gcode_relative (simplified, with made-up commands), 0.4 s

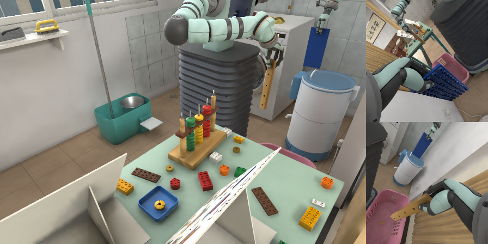R 379 -166 956, -4 8 -100, 34 94 7, 6, tips 13 28 104, 21 47 105, 5 47 105. L 342 422 970, 0 0 -100, -12 99 0, 1, tips 12 -32 104, 21 -45 105, 5 -46 104. Base. Camera 800 -1081 1320, -60 58 -55, 71 71 -3

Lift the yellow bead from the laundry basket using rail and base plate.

T1 G91 G1 X-0.4 Y0.3 Z0.2 A0.0 B0.0 C0.0 S0.0
T1 M100 (middle) 0.6 0.4 -0.1
T2 G91 G1 X-0.4 Y0.3 Z0.0 A0.0 B0.0 C0.0 S0.0
T2 M100 (middle) 0.2 -1.7 2.1
M100 (base) -0.1 -0.1 0.0
